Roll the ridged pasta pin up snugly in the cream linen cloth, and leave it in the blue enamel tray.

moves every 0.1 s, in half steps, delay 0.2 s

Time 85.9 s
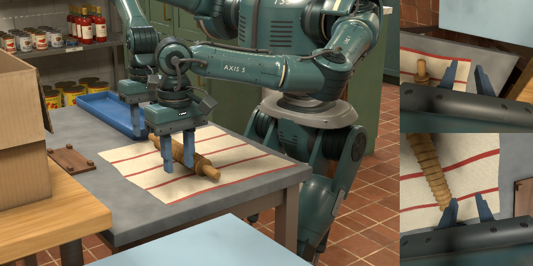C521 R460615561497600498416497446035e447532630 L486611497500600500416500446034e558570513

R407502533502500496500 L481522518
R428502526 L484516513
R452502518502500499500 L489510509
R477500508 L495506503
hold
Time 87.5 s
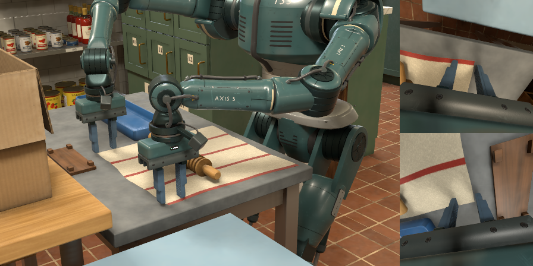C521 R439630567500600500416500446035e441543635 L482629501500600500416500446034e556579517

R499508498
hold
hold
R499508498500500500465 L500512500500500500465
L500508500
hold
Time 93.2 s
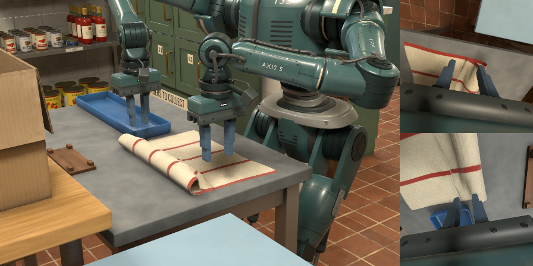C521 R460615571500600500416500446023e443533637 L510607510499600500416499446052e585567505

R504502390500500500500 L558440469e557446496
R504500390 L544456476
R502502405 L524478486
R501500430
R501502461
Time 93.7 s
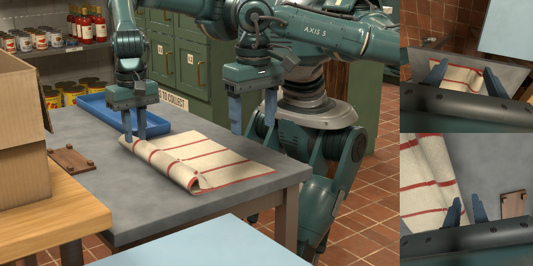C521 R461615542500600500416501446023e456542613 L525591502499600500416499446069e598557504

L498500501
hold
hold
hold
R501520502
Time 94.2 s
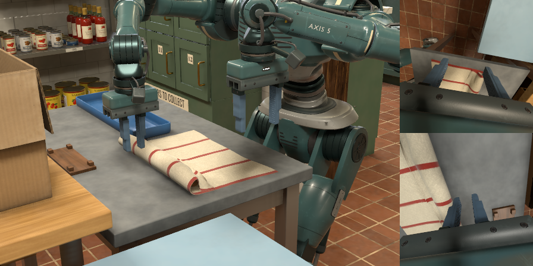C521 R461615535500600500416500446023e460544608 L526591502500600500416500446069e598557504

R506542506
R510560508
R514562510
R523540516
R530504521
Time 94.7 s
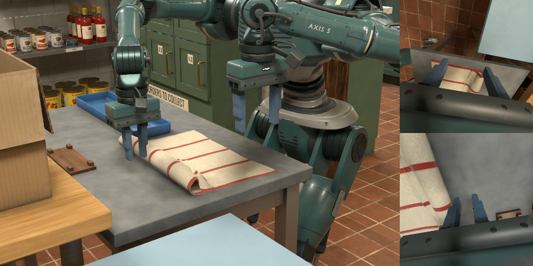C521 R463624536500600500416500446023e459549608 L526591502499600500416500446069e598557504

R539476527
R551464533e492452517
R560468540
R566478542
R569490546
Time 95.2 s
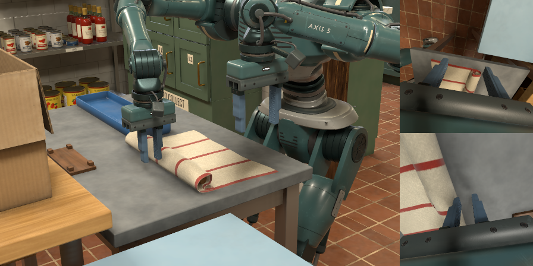C521 R473622543500600500416500446023e456541612 L525591502499600500416500446069e598556504

R571498546
R571504546
R571502546
R569504546
R564504542
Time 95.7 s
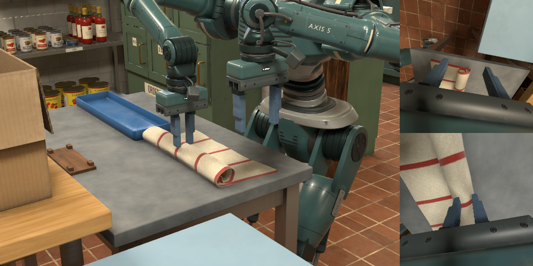C521 R490620554500600500416500446023e456535614 L526591502500600500416500446069e598556504

R551504533e517486489
R533498521
R504482502
R477470484
R445476464
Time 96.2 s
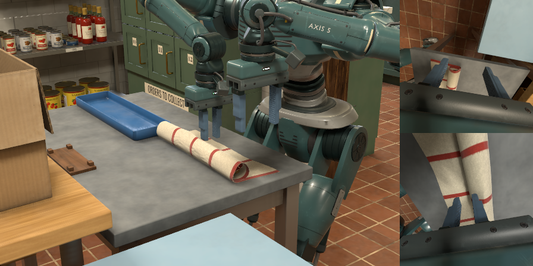C521 R504620563500600500416500446023e459530614 L526591502499600500416500446069e598556504

R424490450
R425498452
R440498460
R467498479
hold
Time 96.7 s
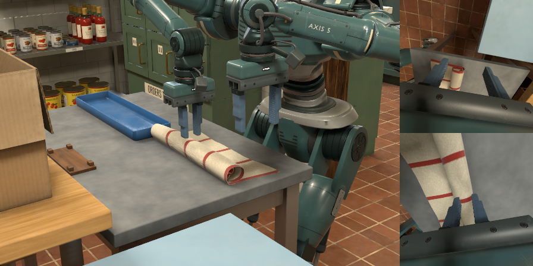C521 R490616554500600500416500446023e456533615 L525591502500600500416500446069e598556504

hold
hold
hold
hold
R483508489
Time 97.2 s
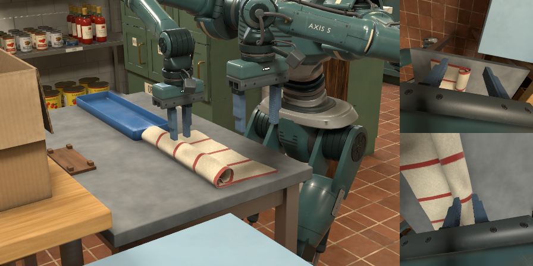C521 R486616552500600500416500446023e456534615 L526591502499600500416500446069e598556504

R466516477
R454526470
R457536471
R475552483
R495558496e504528488
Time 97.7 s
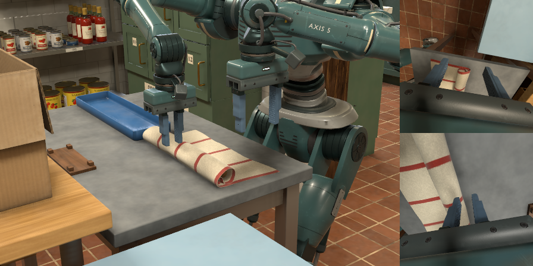C521 R479620547500600500416500446023e456540613 L526591502499600500416500446069e598556504

R517532511e504504495
R532494520
R546470530
R556466537
R566474542
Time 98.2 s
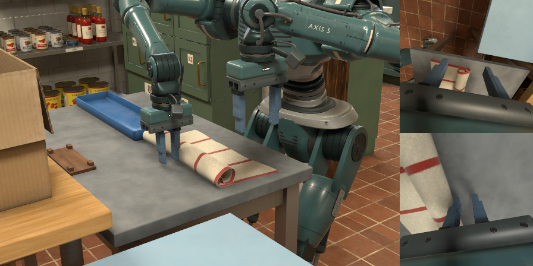C521 R481626548500600500416500446023e456540613 L526591502500600500416500446069e598556504

R571484546
R574494550
R573500548
R571506546
R564508542
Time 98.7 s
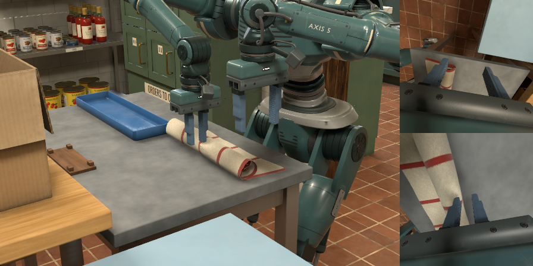C521 R497621559500600499416499446023e458533614 L526591502499600500416500446069e598556504

R539496527e516482492
R511482509
R472478483
R440484460
R431492454
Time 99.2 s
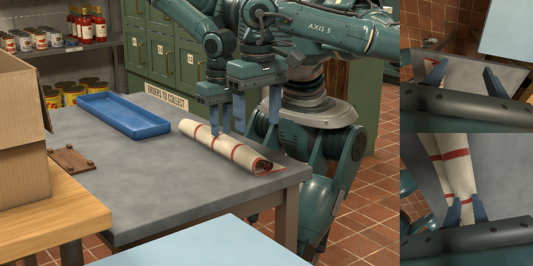C521 R509618567500600500416500445023e460528613 L526591502499600500416500446069e598556504

R440496460
R466500477
R487500492
hold
hold
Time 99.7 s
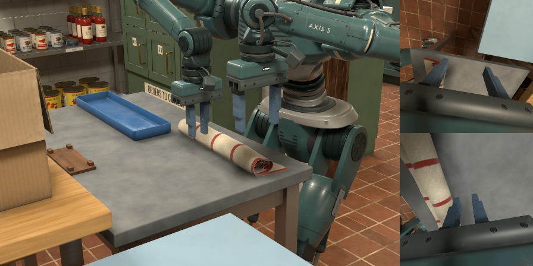C521 R496616558500600500416500446023e457531615 L526591502500600500416500446069e598556504

R504522502
R508544504
R513560508
R517558511
R527528518
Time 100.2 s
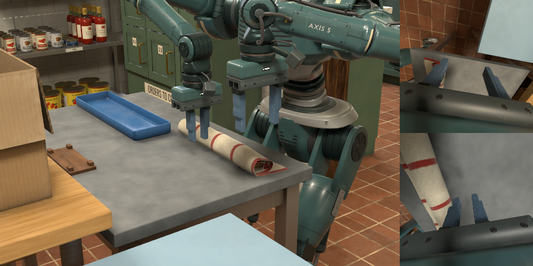C521 R497622558500600500416500446023e458535613 L526591502500600500416500446069e598556504

R537492523e512478497
R549468530
R560466540
R569474546
R571486546
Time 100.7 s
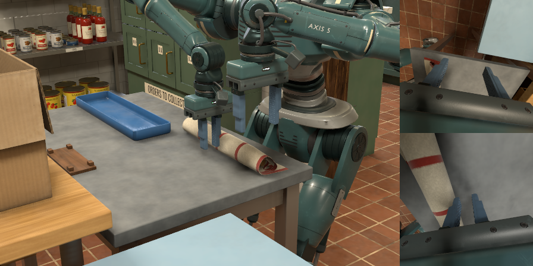C521 R506624564500600499416500446023e461531612 L526591502500600500416500446069e598556504

R568494544
R556500537
R538498525
R520492513502500499540
R508482504502500499540
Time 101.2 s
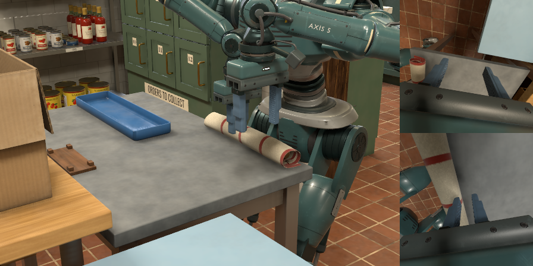C521 R522621575500600499416500446023e466527608 L526591502499600500416500446069e598556504

R503472501500500500540
R499478498500500500540
R499492498500500500532
hold
hold
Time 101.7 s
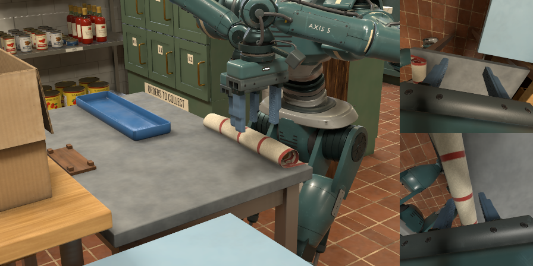C521 R524616576500600500416500446057e467525609 L526591502499600500416500446069e598556504

hold
hold
hold
hold
hold
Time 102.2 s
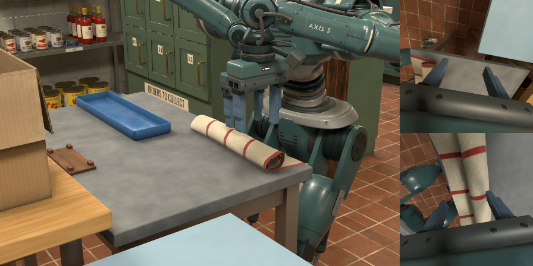C521 R524616576500600500416500446076e467525609 L526591502499600500416500446069e598556504

hold
hold
hold
hold
hold
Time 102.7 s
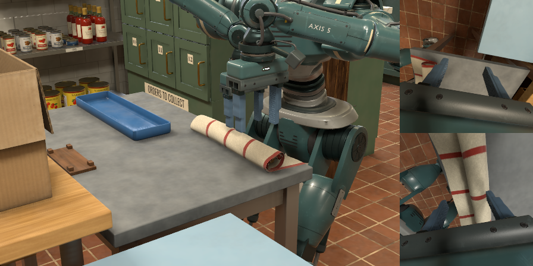C521 R524616576500600500416500446076e467525609 L526591502499600500416500446069e598556504

hold
hold
R493502497504500495485
R488504493507502488500
R481506489513502480500
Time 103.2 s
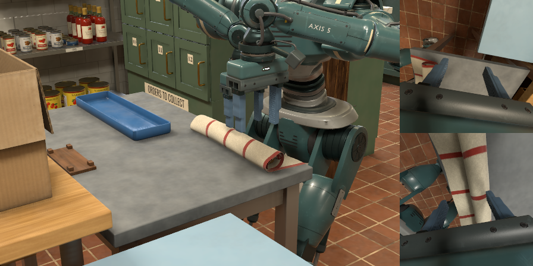C521 R524616576500600500416500446076e467525609 L526591502499600500416500446069e598556504

R476508485517502475500
R472508483517504475500
R475508483516504473500
R482514488513504477500
R489522495509502484500
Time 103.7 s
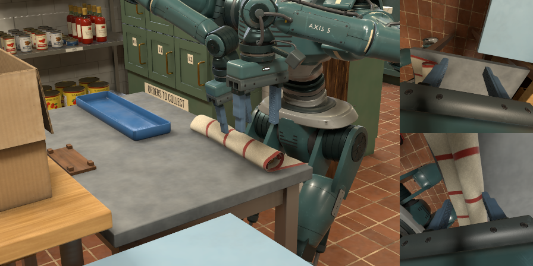C521 R519618573520597513417524449061e456538614 L526591502499600500416500446069e598556504

R501532502
R509536506502500499460
R512532507500500500460
R507524503500500500460
R504514502500500500460
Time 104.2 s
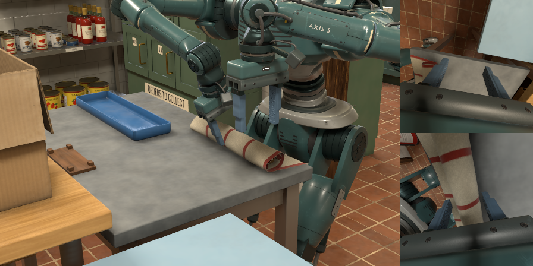C521 R518624572530594518420535452056e454545614 L526591502499600500416500446069e598556504

R501508502500500500490
R501508502500500500490
R501508502501500502490
hold
hold
hold
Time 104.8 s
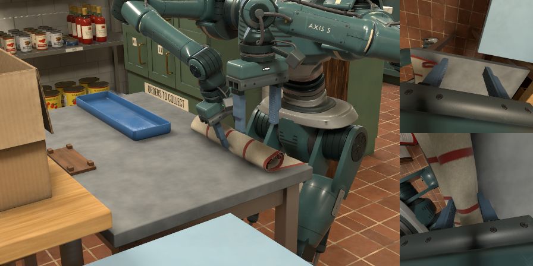C521 R519626572530594518420535452043e454547613 L526591502499600500416500446069e598556504

hold
R494506494496500505500e507486496
R484504487492500513500e512476492
R470504479485500524500
R461502473482498531500
R457502471480498535500
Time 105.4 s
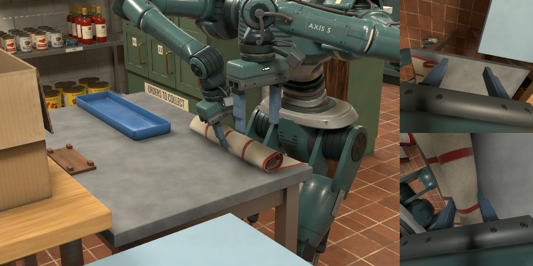C521 R517626571525596515418529450043e456542612 L526591502499600500416500446069e598556504

R457502468479498533500
R458502470479498533500
R457502468479498533500
R458504470480498532500
R460506472480498532500
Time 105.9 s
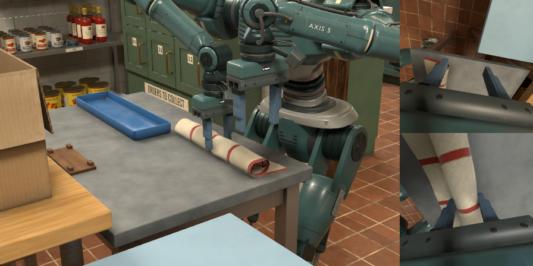C521 R507626564499600498415498447043e461533610 L526591502500600500416500446069e598556504

R465508475484498527500
R473510482489500519511
R482510491493500512500
hold
hold
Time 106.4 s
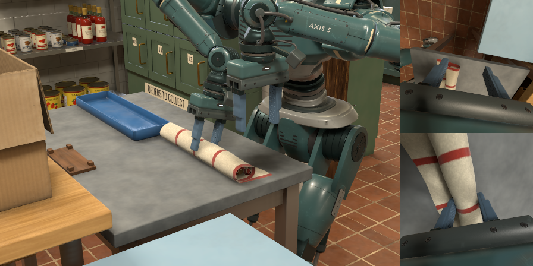C521 R498627557474595483420469448052e469528606 L526591502499600500416500446069e598556504

hold
hold
R502498499
R506484501e507486503
R508470504500500500469e506476508
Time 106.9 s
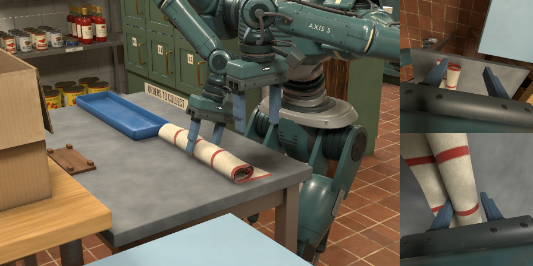C521 R497628557473595482421467448054e469528606 L526591502500600500416500446069e598556504

R509456506502500499500e501472516
R505452504e494474521
R486464493504500495500e483488521
R471482481506500491500
R467494479506500491500
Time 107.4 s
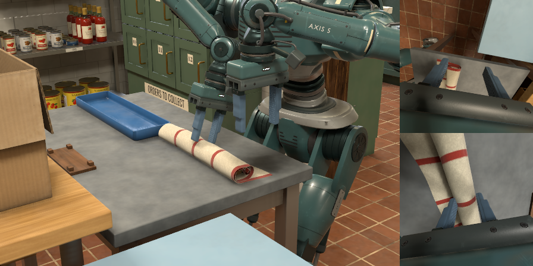C521 R499618558473595483421468448030e468522610 L526591502500600500416500446069e598556504

R476496485503500493500
R487498492502500496500
hold
R500500500
hold
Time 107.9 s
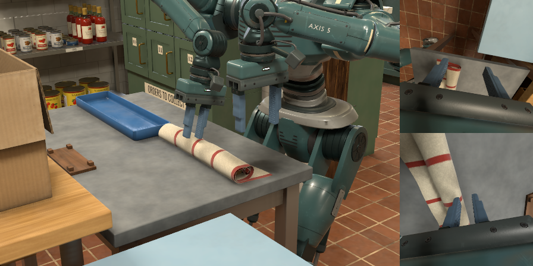C521 R493617554479597487419475447023e464525612 L526591502499600500416500446069e598556504

hold
hold
R502504499
R503508501
R504512502
R504510502
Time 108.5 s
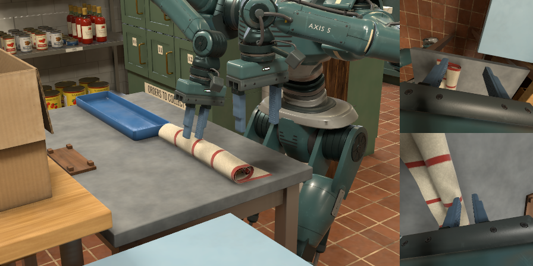C521 R493617554479597487419475447023e464525612 L526591502499600500416500446069e598556504

R503506501
hold
R500502500
hold
hold
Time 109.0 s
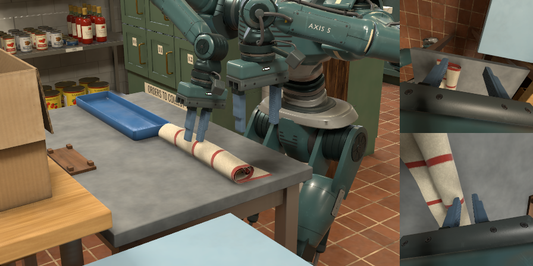C521 R493619554479597487419475447023e464525611 L526591502499600500416500446069e598556504

hold
R500504500
R504508502
R514508510
R527510518
R534512523
R535512525
R534514523
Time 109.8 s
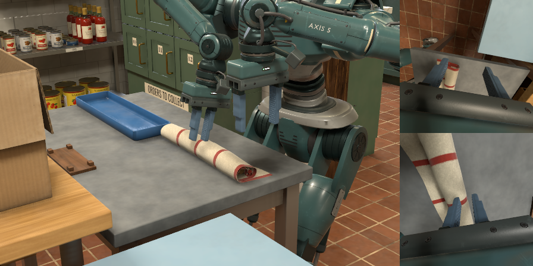C521 R498619557479597487419475447023e466525610 L526591502499600500416500446069e598556504

R533514521
R534514523
R532510522e523492487
R537508526
R537510526
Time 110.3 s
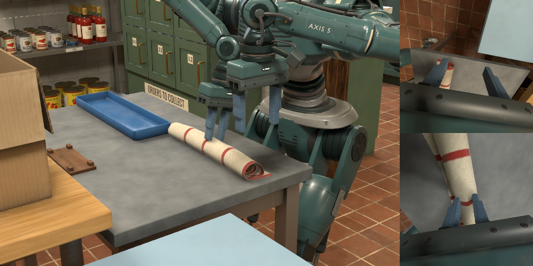C521 R507621563479597486419475447024e470523607 L526591502500600500416500446069e598556504

R535512525
R532512522
R528512520
R520512516
R511508509
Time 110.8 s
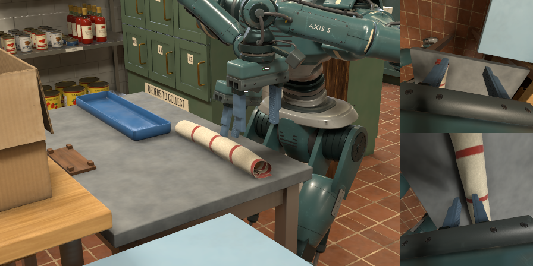C521 R516622569479597486419474447023e476522605 L526591502499600500416500446069e598556504

hold
hold
hold
hold
R499492498
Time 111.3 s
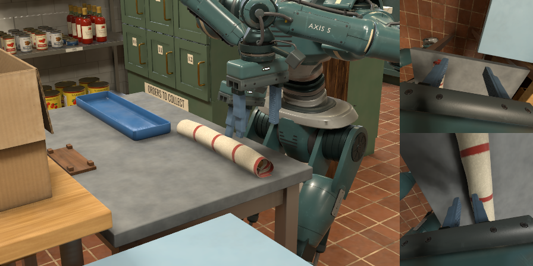C521 R518623570479597486419475447023e476523604 L526591502499600500416500446069e598556504

R496480498
R486472490
R473474482
R459482474
R453490469
R457498471
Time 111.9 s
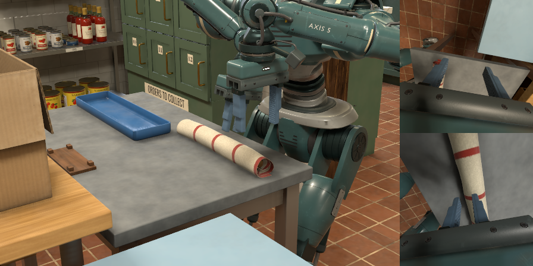C521 R514617567479597487419475447023e472521608 L526591502499600500416500446069e598556504

R467502479
R481502489
hold
hold
hold
